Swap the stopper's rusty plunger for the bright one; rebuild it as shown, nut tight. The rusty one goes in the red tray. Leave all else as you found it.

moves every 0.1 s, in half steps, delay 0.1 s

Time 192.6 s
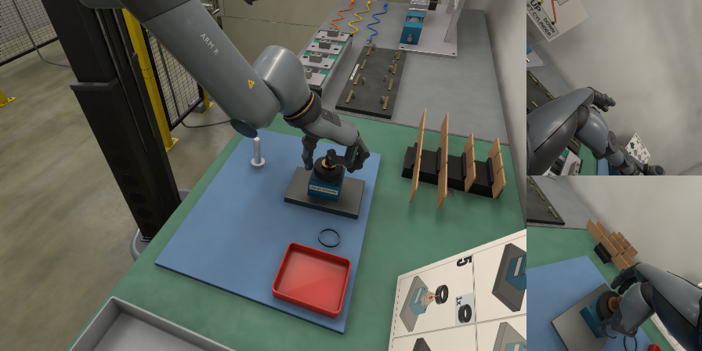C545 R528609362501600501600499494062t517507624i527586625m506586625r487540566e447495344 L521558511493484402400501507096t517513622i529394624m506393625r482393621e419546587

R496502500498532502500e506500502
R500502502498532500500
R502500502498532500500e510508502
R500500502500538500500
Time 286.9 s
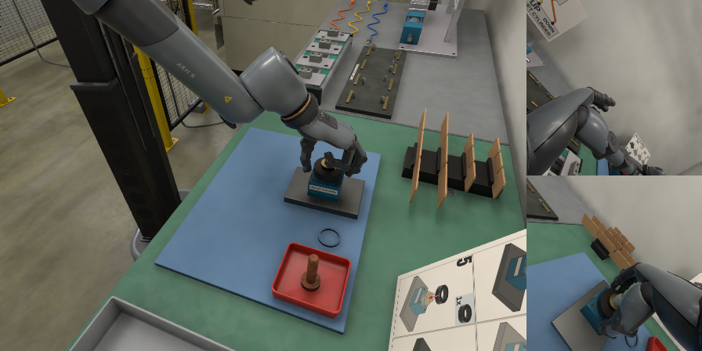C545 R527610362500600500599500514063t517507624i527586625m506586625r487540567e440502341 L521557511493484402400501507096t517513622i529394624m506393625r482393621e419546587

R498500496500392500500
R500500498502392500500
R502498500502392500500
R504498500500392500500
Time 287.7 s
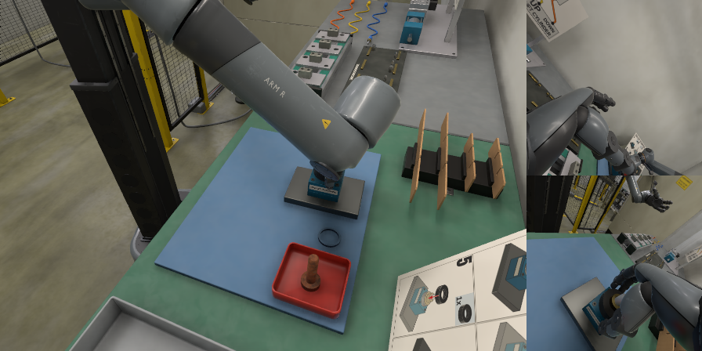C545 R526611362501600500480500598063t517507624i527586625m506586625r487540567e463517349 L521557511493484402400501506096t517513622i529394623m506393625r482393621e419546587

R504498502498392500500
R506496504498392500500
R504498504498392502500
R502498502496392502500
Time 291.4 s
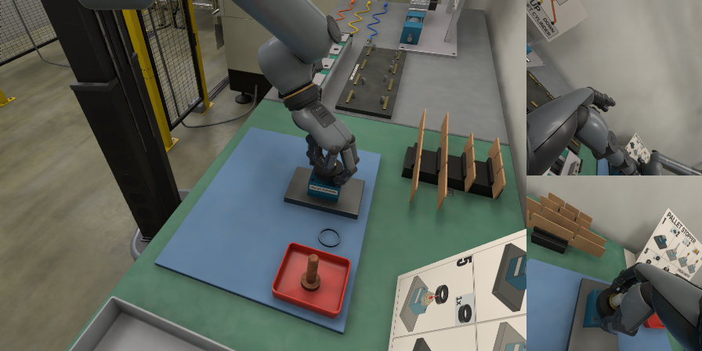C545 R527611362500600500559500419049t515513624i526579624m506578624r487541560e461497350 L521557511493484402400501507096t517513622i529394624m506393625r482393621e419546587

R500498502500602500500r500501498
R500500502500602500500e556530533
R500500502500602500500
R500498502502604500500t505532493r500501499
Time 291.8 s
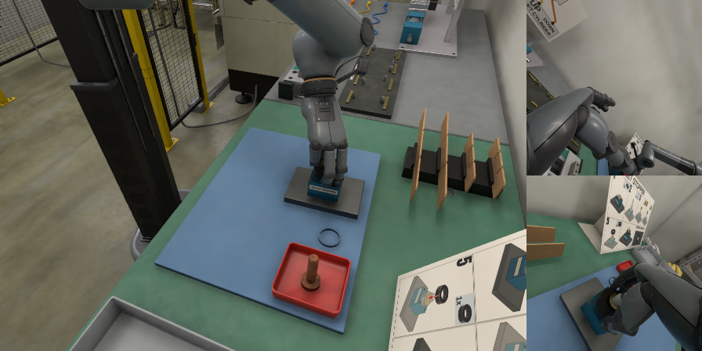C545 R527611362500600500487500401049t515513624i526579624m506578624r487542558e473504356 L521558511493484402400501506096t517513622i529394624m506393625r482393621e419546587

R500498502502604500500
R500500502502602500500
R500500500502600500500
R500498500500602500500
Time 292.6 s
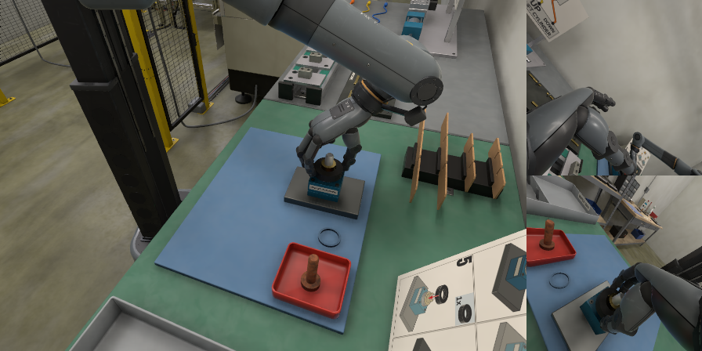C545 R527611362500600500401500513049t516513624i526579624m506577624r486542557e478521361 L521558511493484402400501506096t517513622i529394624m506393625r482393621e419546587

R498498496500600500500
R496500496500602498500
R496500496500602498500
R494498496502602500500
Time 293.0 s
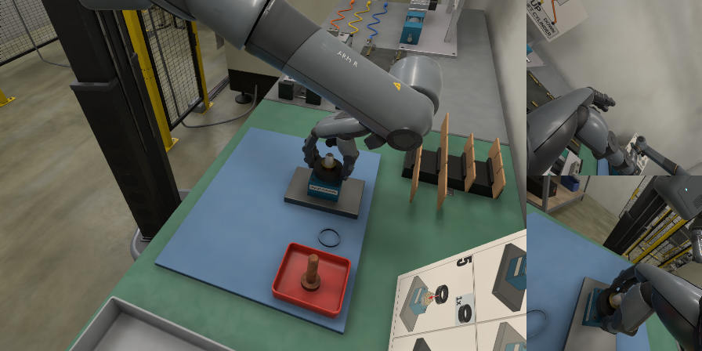C545 R528611362500600499438500578049t516513624i526579624m506577624r486542557e470525355 L521558511493484402400501506096t517513622i529394623m506393625r482393621e419546587

R494500496502602500500
R494500498500602498500
R494498498500602498500
R494498498500602498500
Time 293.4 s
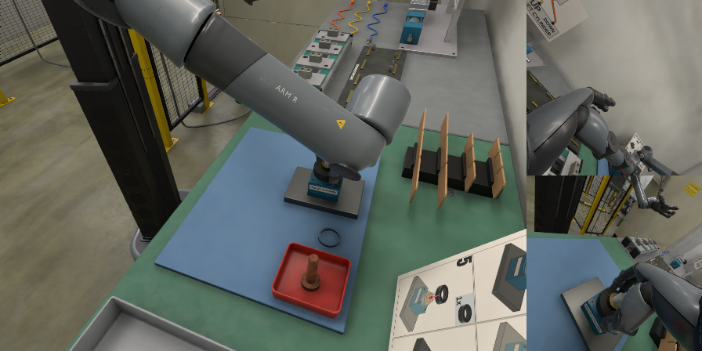C545 R527611362499600500510500599049t516513624i526579624m506578625r486542557e454521345 L521558511493484402400501507096t517513622i529394623m506393625r482393621e419546587

R494500498500602498500
R494500498500598498500
R494498500500572498500
R494498500500546498500
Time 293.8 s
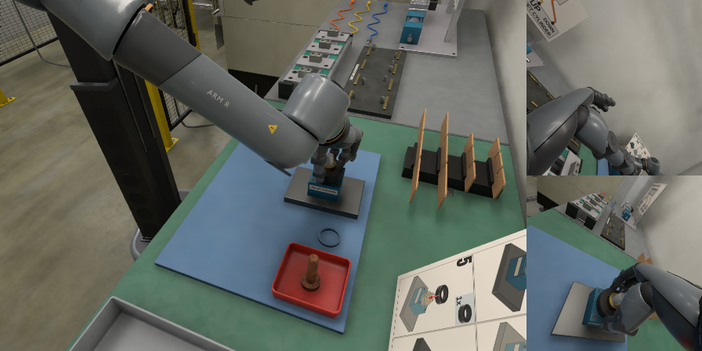C545 R527611362500600500571500571049t516514624i527579624m506578625r486542557e440514340 L521558511493484402400501507096t517513622i529394624m506393625r482393621e419546587

R494500500500536498500
R494500500500534500500
R494498502500532500500
R494498502498532498500
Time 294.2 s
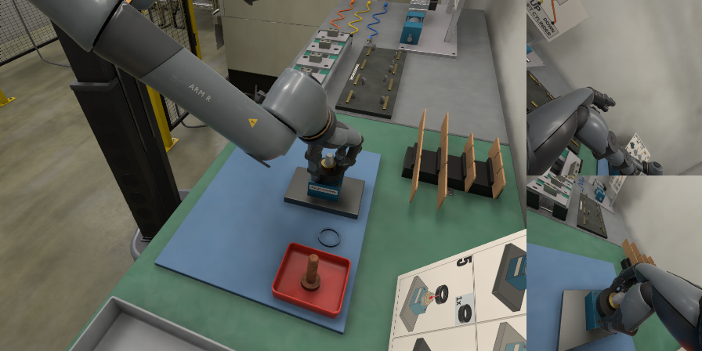C545 R527611362500600501587500549049t516514624i527580624m506578625r486542557e437511340 L521558511493484402400501507096t517513622i529394624m506393625r482393621e419546587

R494500502498532498500
R494500502498530500500
R494500502498528500500
R494500504498528500500
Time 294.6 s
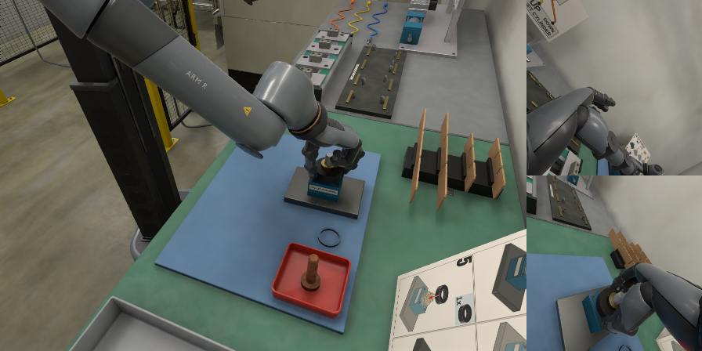C545 R527611362500600500596500527048t516514624i527580624m506578625r486542557e438507340 L521558511493484402400501507096t517513622i529394623m506393625r482393621e419546587

R494500504500530500500
R496500506500530500500
R498498506500530500500e536454518
R498496502498532500500t506531493r500501499e520472512
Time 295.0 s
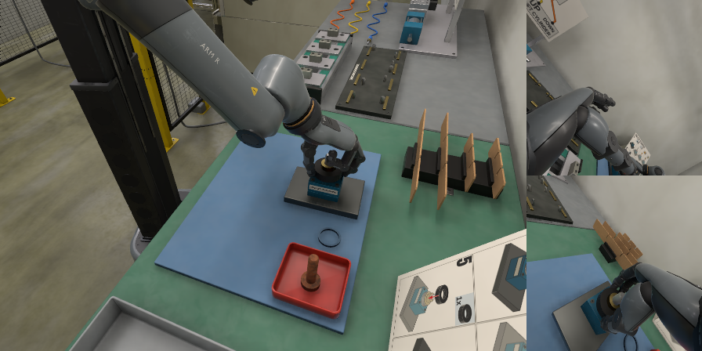C545 R527611362500600501600500503049t516514624i526579624m506578625r486542557e446498343 L521558510493484402400501507096t517513622i529394623m506393625r482393621e419546587

R496498502498534500500
R496500502498534500500
R496500504498536500500e506498502
R496498504498536500500
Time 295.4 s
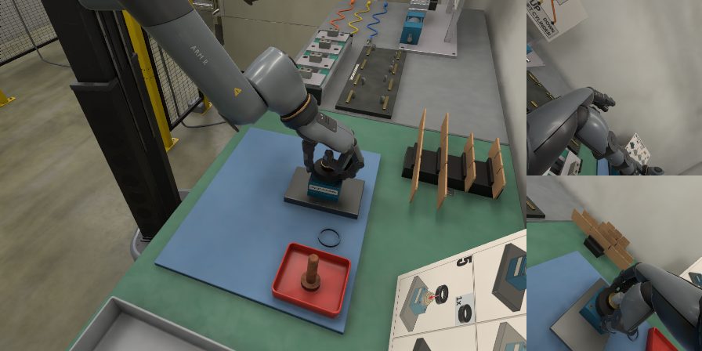C545 R527611361500600501597500476049t518513624i527579624m506577624r486543556e448496345 L521557511493484402400501507096t517513622i529394624m506393625r482393621e419546587

R496498504498544500500e504510498
R498500504498554500500e506520496
R498500504498548500500t502532492m500486496e512522500
R498498504498532500500e508516500
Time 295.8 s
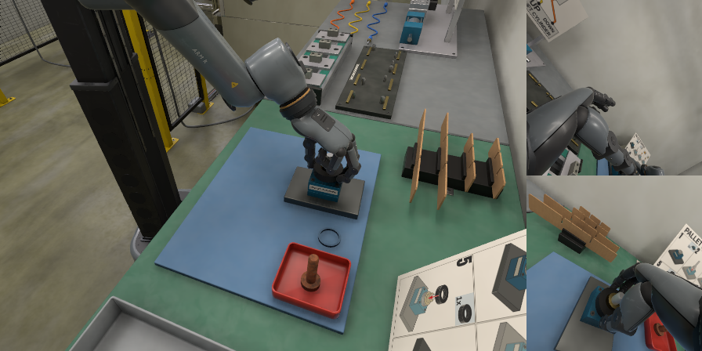C545 R527611361500600501582500443048t518513624i527579624m506577624r486543556e450499344 L521557511493484402400501507096t517513622i529394624m506393625r482393621e419546587

R498498504498516500500
hold
hold
hold
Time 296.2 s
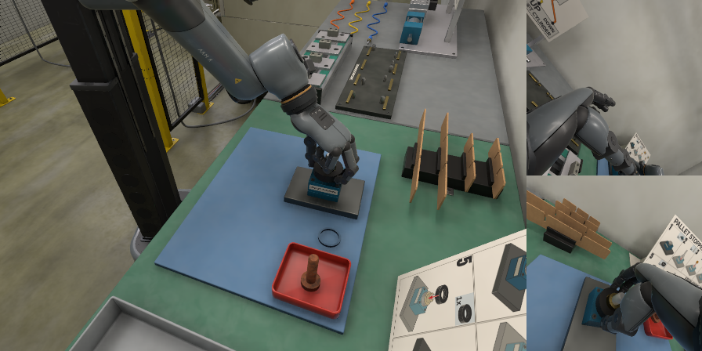C545 R527611362500600500578500437048t517514624i527580624m506578624r486543556e451500344 L521558511493484402400501507096t517513622i529394624m506393625r482393621e419546587

hold
R500500504500514502500e504510500
R500500502500528502500
R498498502500532500500e508520500
R498500502500532500500
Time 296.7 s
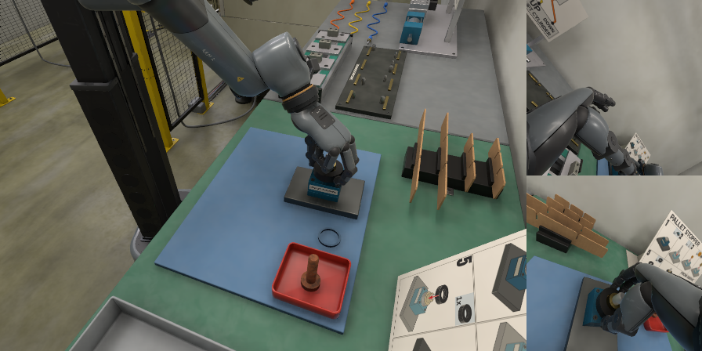C545 R527611362500600500569500428048t516514624i527580624m506578624r486543556e452503344 L521557511493484402400501507096t517513622i529394624m506393625r482393621e419546587

R498500502500532500500
R500498502500532500500
R500500502500532500500
R500500502500534500500
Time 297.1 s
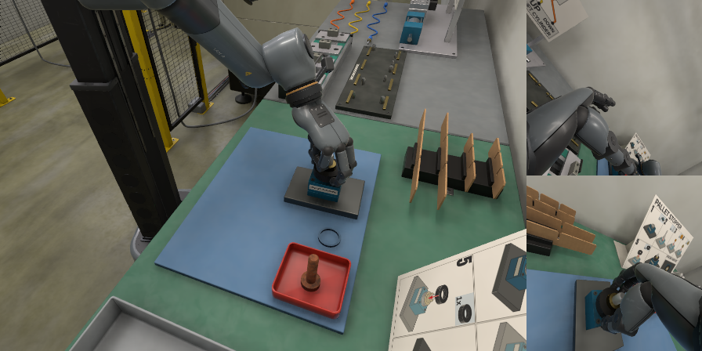C545 R527611362500600500550500414048t516514624i527580624m506578625r486543556e456505346 L521557511493484402400501507096t517513622i529394624m506393625r482393621e419546587

R500500500500534500500
R500500500500532502500
R500500500500534502500t507531493
R500500500500532500500
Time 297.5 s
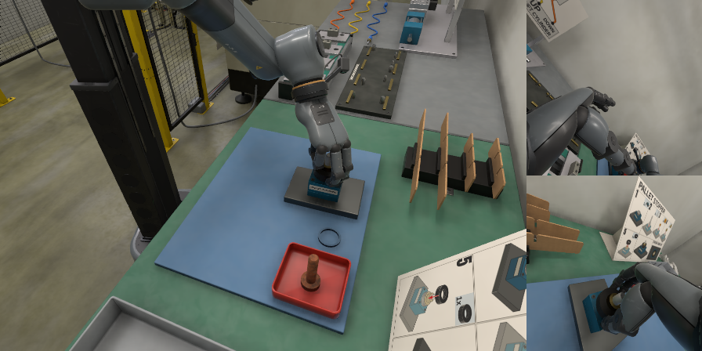C545 R527611362500600500528500404048t514514623i527580624m506578625r486543556e461506348 L521557511493484402400501507096t517513622i529394624m506393625r482393621e419546587

R500500500500524500500
R500500500500516500500
R500500500500496500500
hold
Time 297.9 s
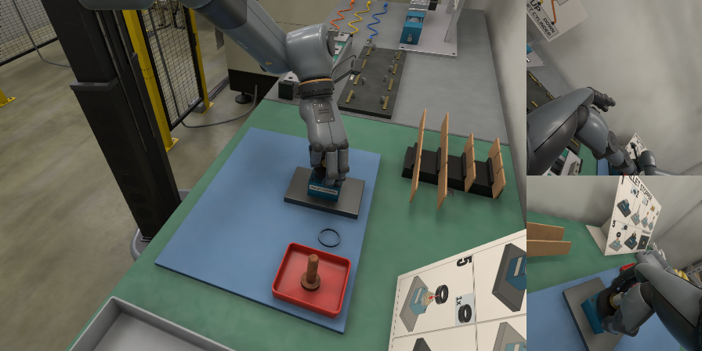C545 R527611362500600500514500401048t514514623i527580624m506578625r486543556e462507349 L521557511493484402400501507096t517513622i529394624m506393625r482393621e419546587

hold
hold
hold
R500500500500508500500
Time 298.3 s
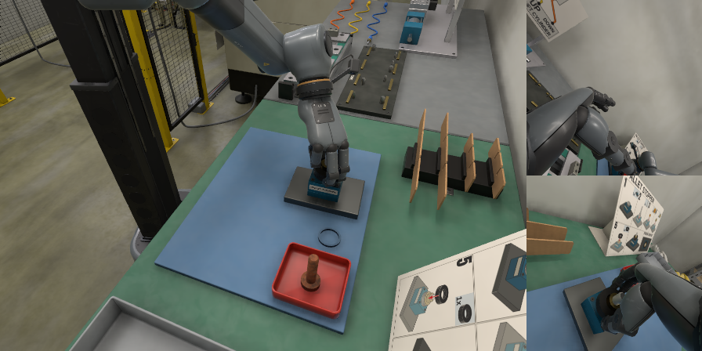C545 R527611362500600500518500402048t515514624i527580624m506578624r486543556e462507348 L521557511493484402400501507096t517513622i529394624m506393625r482393621e419546587

R500500500500516500500
R500500500500518500500
R500498500500518500500t508531493
R502498500500518500500
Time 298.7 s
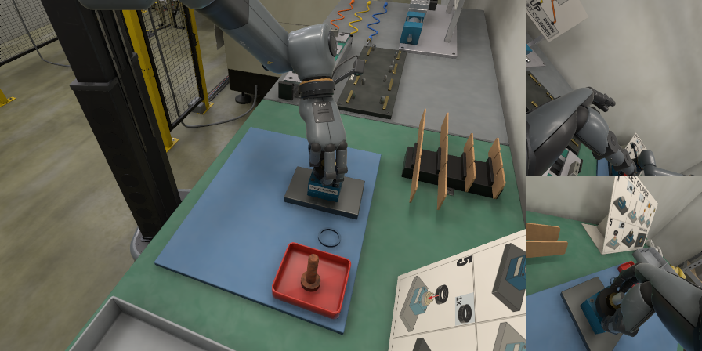C545 R526611362500600500507500400048t514514623i527580624m506578624r486543556e463508349 L521557511493484402400501507096t517513622i529394624m506393625r482393621e419546587

R502498500500518500500
R504498500500514500500
R502500500500496500500
Rt510531493i498482498
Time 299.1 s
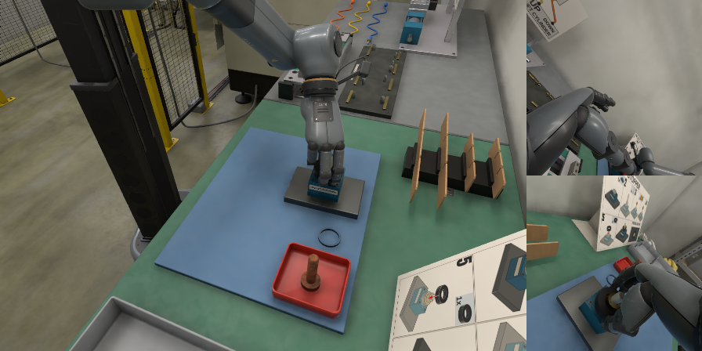C545 R526611362500600500502500400047t514514623i527580624m506576624r486543556e464508350 L521557511493484402400501507096t517513622i529394624m506393625r482393621e419546587

hold
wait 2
R502500500500500500500
hold
hold
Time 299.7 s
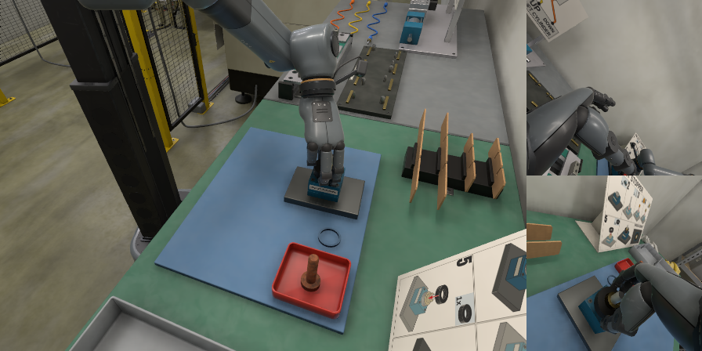C545 R526611362500600500504500400047t517514624i527580625m506576624r486543556e464508349 L521557511493484402400501507096t517513622i529394624m506393625r482393621e419546587

hold
Rt506524496i499486498m500491498
Rt502508499i499495499m500497499
Rt500499500i500501500m500501500
Rt500499500i500501500m500501500
Rt501499500i500502500m500501500
Rt501498500i500502500m500502500
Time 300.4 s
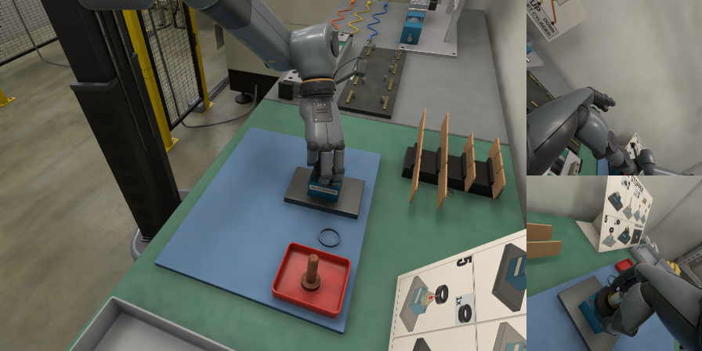C545 R526611362500600500504500400052t516511624i527582625m506578624r486543556e464508349 L521557511493484402400501507096t517513622i529394624m506393625r482393621e419546587

Rt501494500i500505500m500506500r500499502
Rt500491500i501509500m500512500r500498505
Rt500494500i501506500m500510500r500497506
Rt500498500i500501500m500505500r500498506
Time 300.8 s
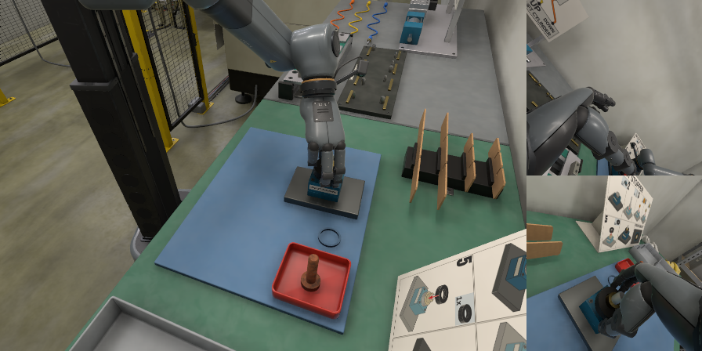C545 R526611362500600500504500400067t517504624i527589625m506587624r487542560e464508350 L521557511493484402400501506096t517513622i529394624m506393625r482393621e419546587

R500498500r500499505
R500480500r500500504
R502460500
R502442500500500498500
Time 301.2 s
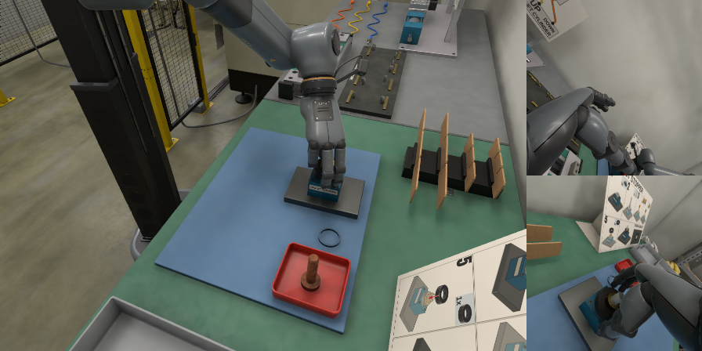C545 R526608362500600500504500400069t517504624i527589625m506590624r487540566e462506349 L521558511493484402400501507096t517513622i529394624m506393625r482393621e419546587

R498430502496498496500
R492428502486490480500
R486432506476482464500
R476440510470478454500
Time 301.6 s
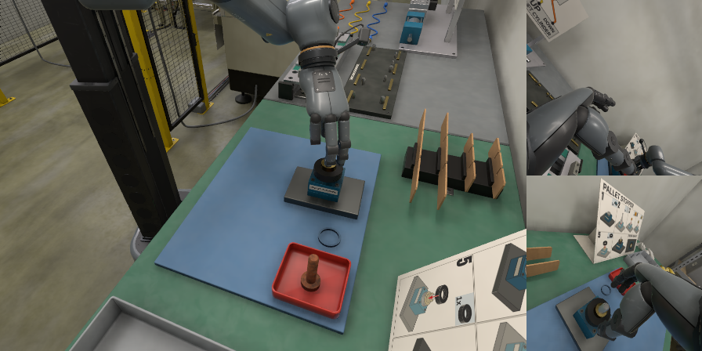C545 R526593362511599493508492401069t517504624i527589625m506590624r487540566e453501345 L521558511493484402400501507096t517513622i529394624m506393625r482393621e419546587

R470450512468476452500
R464458516468476452500
R458462520470476454500e462522486
R460470520478482464500e464526486
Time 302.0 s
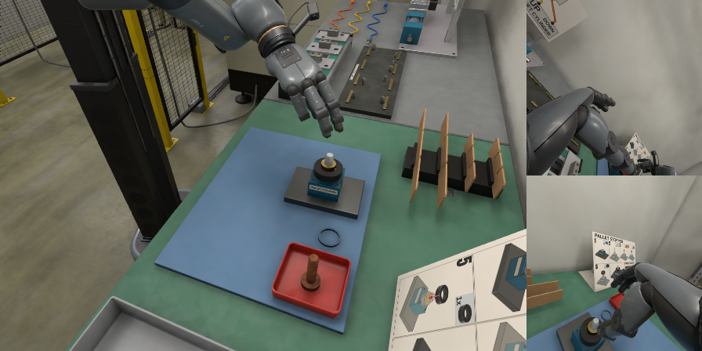C545 R520581365546585476518464408069t517504624i527589625m506590624r487540566e444503342 L521557511493484402400501507096t517513622i529394624m506393625r482393621e419546587

R466480516486488474500e476522492
R482492510492494486500e494508496
R494500504
hold
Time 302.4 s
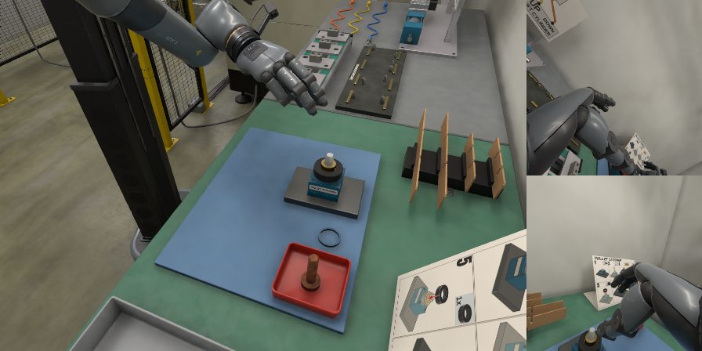C545 R515577367561574472518453414069t517504624i527589625m506590624r487540566e441506341 L521557511493484402400501507096t517513622i529394624m506393625r482393621e419546587

hold
hold
hold
R498500498
